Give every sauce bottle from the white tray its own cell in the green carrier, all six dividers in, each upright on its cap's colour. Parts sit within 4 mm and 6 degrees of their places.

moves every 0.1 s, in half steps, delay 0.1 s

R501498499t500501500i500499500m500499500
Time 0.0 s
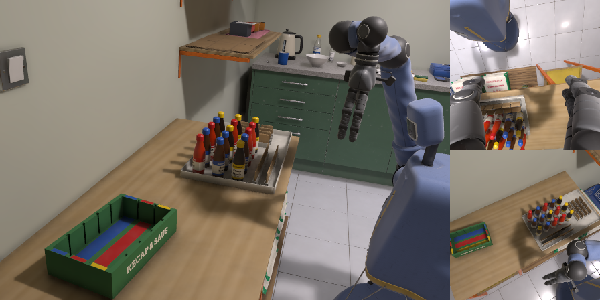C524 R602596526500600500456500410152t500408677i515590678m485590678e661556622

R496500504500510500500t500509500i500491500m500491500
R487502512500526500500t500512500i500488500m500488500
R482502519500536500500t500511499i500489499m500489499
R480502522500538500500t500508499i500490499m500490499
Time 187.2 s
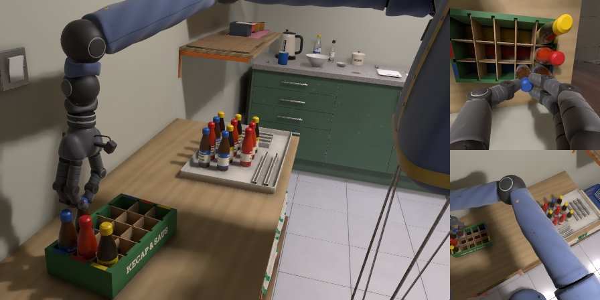C524 R427629455497600492462491408013t500482675i515516677m485518677e505504530

Rt500498500i500502500m500502500
Rt500497500i500503500m500503500
Rt500497500i500503500m500503500
Ri500503500
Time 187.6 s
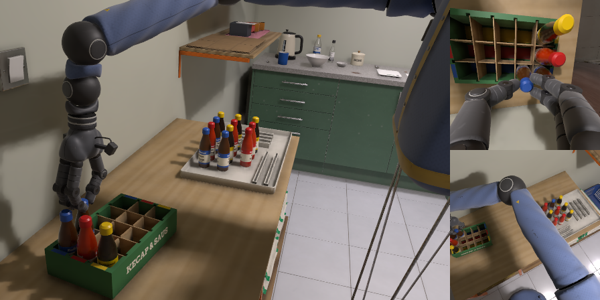C524 R427629455496600492462491408019t500479676i515519678m485521678e505505530

R501492499
R501470499t500499500i500503500
R506448503t500496500i500504500m500503500
R520444527500502500500
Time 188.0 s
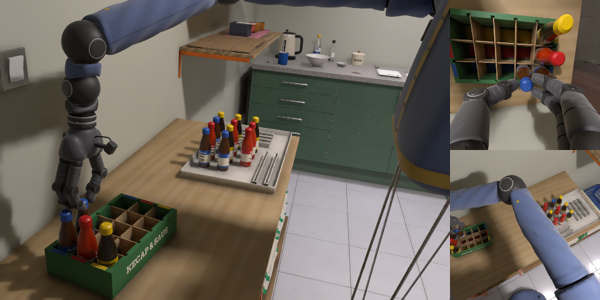C524 R426627455496600492462491408023t500477676i515522678m485523678e505503531

R538454558500506500500t500497501e521470571
R552474581500508500500e532480589
R558492591500508497500i500501500e536494593
R561502594500508497500e541504599
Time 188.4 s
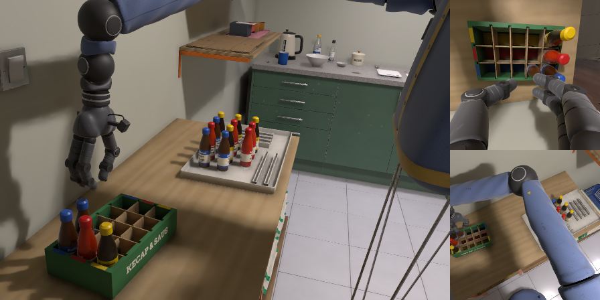C524 R433618466495600492458491410030t500473676i515525678m485526678e510496545

R558498591500508500500e546496595
R560504589501510499500
R560500589500510497500
R560498592499508499500
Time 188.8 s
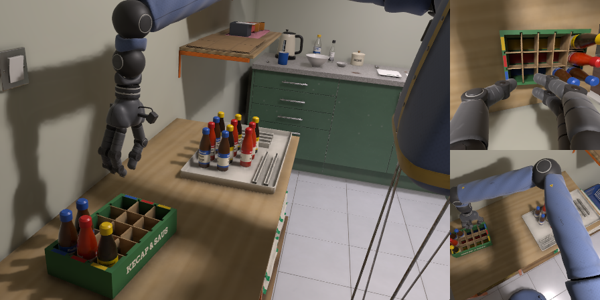C524 R447619486495600493452491412031t500473677i515526678m485526678e520496567

R561502594500508500500e560498584
R560502592501508499500
R560500589501508499500
R561502591500508497500
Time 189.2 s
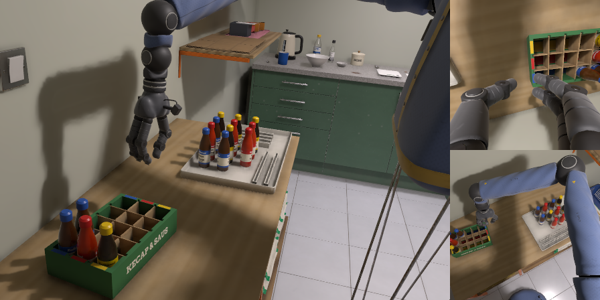C524 R459619507494600492447491416031t500473677i515526678m485526678e534495586

R558500591499510499500e572498570
R560500592500510500500
R560498592501508499500
R560498592501508499500e578500562
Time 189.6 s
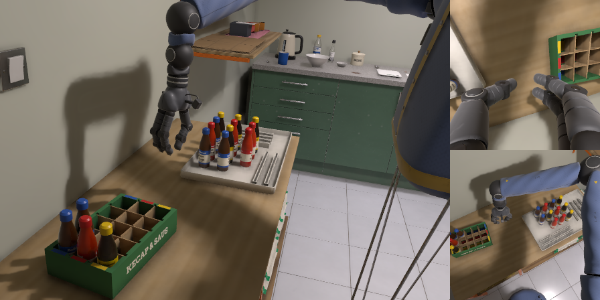C524 R473620527494600492441490420031t500473677i515526678m485526678e551495602

R560502589501508499500e580502559
R560502589501508499500e585504557
R561502591501510499500e585502552
R558498594500510500500e592498551
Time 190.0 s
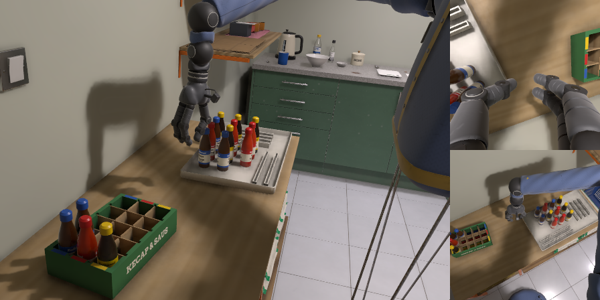C524 R486621547494600493436491423031t500473677i515526678m485526678e569495615

R561502591500508500500e594504546
R561500591500508500500e589506539
R557496589501508499500e587504536
R560500589501510499500e588506532
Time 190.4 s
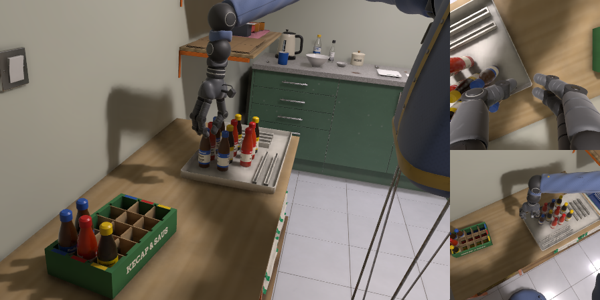C524 R498621568493600493431490428031t500473677i515526678m485526678e589495625

R557502586500508500500e591506529
R549500572500506500500
R535498552501506499500
R516496526
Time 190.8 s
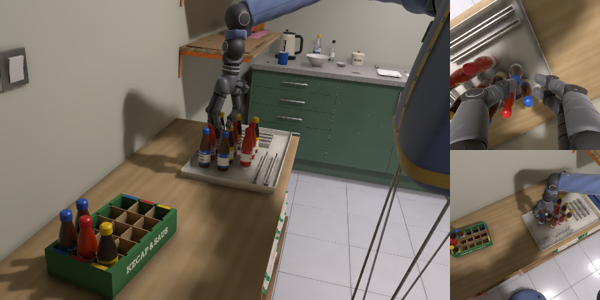C524 R511622586493600493427490432031t500473677i515526678m485526678e608496631

R506496506
hold
hold
R500512497
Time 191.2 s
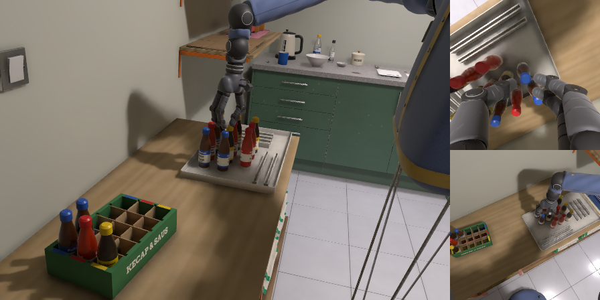C524 R513622590493600494426491433031t500473677i515526678m485526678e611496632

R501526499t500504500i500497500m500497500
R501530499t500505500i500496500m500496500
R502524496t500505500i500496500m500496500
R502518496t500505500i500496500m500496500
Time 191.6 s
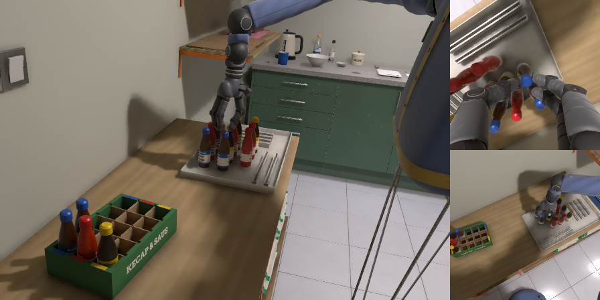C524 R513627590494600494426491433026t500476677i515524678m485524678e610498632

R502514496t500505500i500496500m500496500
R502508496t500505500i500496500m500496500
Rt500501500i500499500m500501500e497496500
Rt500510495i500493497m500493497
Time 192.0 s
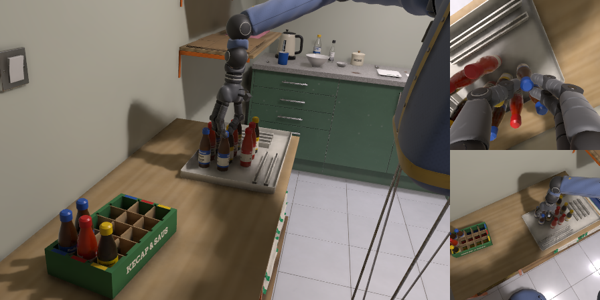C524 R513631590494600494426491433017t500481677i515520678m485520678e609500632

Rt500521490i500485494m500484494
Rt500527486i500479491m500478491
Rm500479492
R501492499
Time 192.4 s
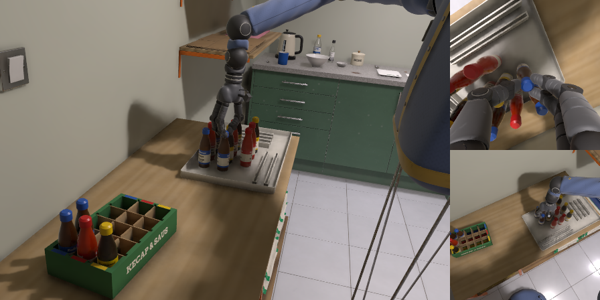C524 R513631590493600494426491433014t500483676i515519677m485519677e609499632

R500470497
R499446493
R487434471501496499500
R470434448501494499500
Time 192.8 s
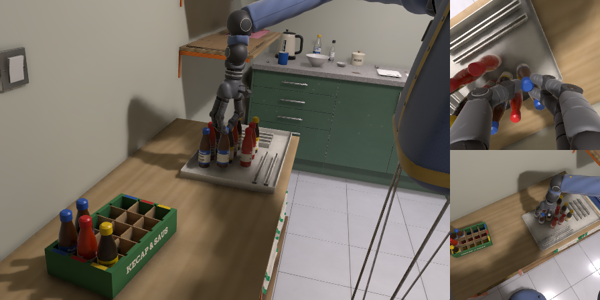C524 R512626590493600494426491433013t500483675i515519677m485519677e610497632

R453452424500490500500e435476481
R443472411500488500500
R440480405500488500500
R442484404500488500500
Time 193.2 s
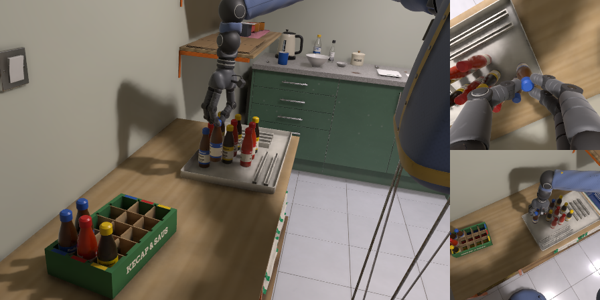C524 R503616575494600494431491428013t500483675i515519677m485519677e597492628

R443482405500488500500e409492459
R443482405499488501500e409488454
R442482404499488501500
R442484404499488501500
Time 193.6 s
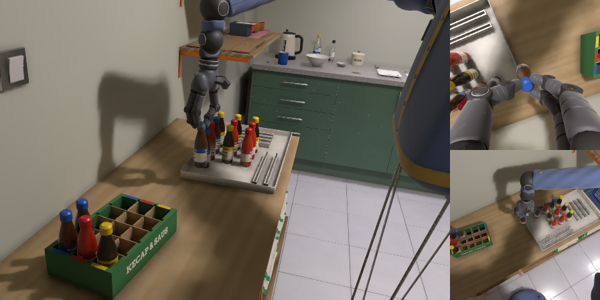C524 R490613556495600493438492422013t500483675i515519677m485519677e577490619

R440486405499490501500e414500444
R440490405500490500500e415496440
R440492402500490500500e416500434
R442492404499492501500e423506436
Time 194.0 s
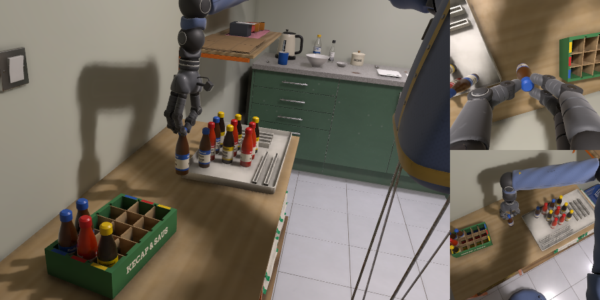C524 R476611536495600493444491417013t500483675i515519677m485519677e557489607

R440488405499492501500e424502431
R443496405499492501500e424508426
R443498402500492503500
R442496404500494503500
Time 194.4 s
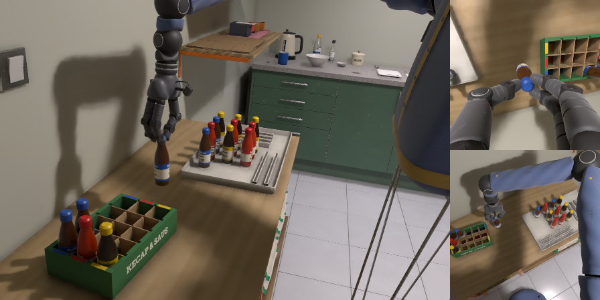C524 R463611515496600492450491414013t500483675i515519677m485519677e540489592

R442496404500494500500
R442494404499492501500e436506412
R442496404500492503500e442500412
R442496404500492503500
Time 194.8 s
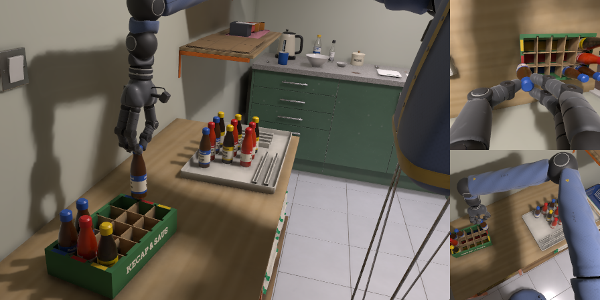C524 R450610495497600492454491412013t500483675i515519677m485519677e525490574

R442494404499492501500
R444496409499494501500
R454498425501494501500
R468496443e471504431
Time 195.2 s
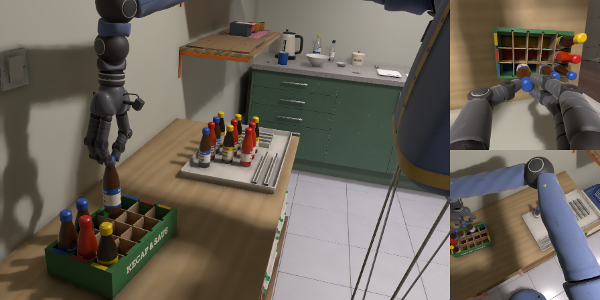C524 R436610475497600491459491409013t500483675i515519677m485519677e514492554

R484494468500498503500e485502464
Re496502490
hold
hold
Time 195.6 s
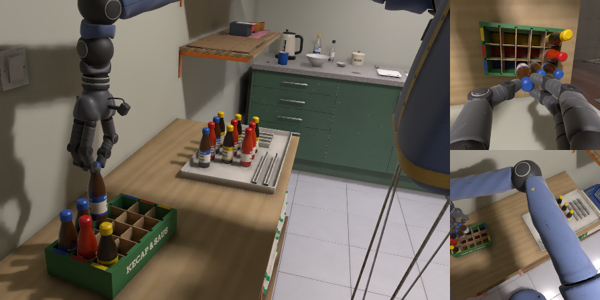C524 R432610468497600492461491408013t500483675i515519677m485519677e510492546

hold
hold
R502514496
R502532496
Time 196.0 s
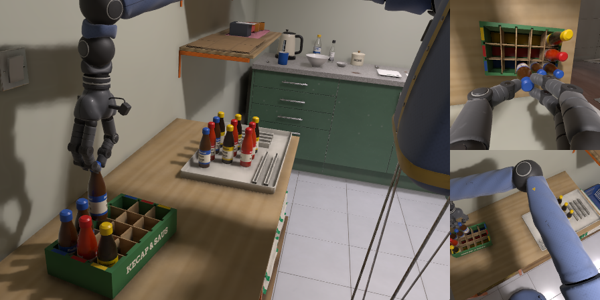C524 R432610468496600491461491408013t500483675i515519677m485519677e510492546

R503548497
R503554497
R503556497
R502548496
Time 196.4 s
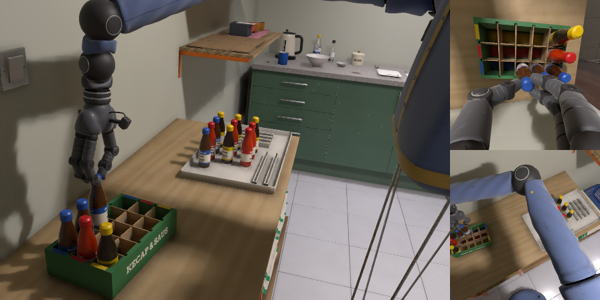C524 R432620468496600491461491408013t500483675i515519677m485519677e510498545

R502536496
R503520497t500519492i500484494m500484494e497512491
R503508497t500506497i500494498m500494498
R503502497t500499500i500501500m500501500
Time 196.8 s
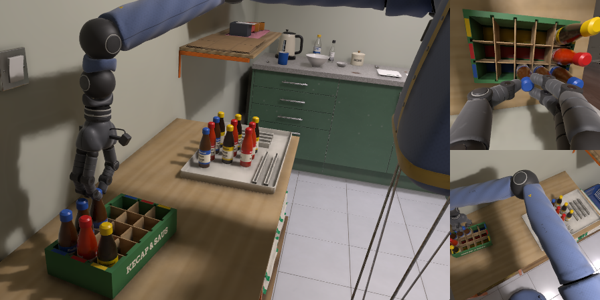C524 R432629468496600491461491408014t500483675i515519677m485519677e509504544

Rt500498500i500502500m500502500
Rt500498500i500503500m500503500
Rt500498500i500503500m500503500
hold
